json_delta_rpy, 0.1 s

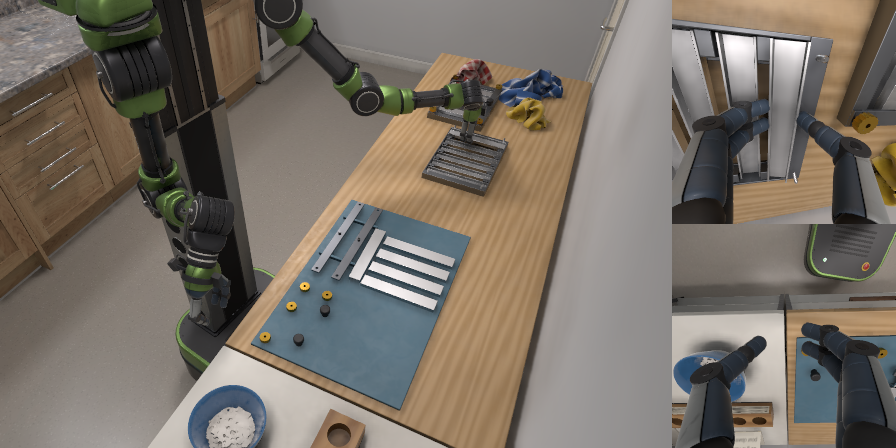R 343 -363 995, 0 0 -100, -23 97 0, 39, tips 0 -28 145, 12 27 147, -12 27 147. L 469 749 895, 0 17 -99, -13 98 16, 28, tips 0 22 145, 12 -23 146, -12 -23 147. Base. Camera 956 -752 1904, -42 59 -69, 82 58 0

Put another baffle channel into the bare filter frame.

{"left": {"grip": 0.25, "thumb": {"thumb_x": 0.0, "thumb_y": 1.4, "thumb_z": 0.0}, "index": {"index_x": 0.0, "index_y": -1.5, "index_z": 0.0}, "middle": {"middle_x": 0.0, "middle_y": -1.6, "middle_z": 0.1}}}
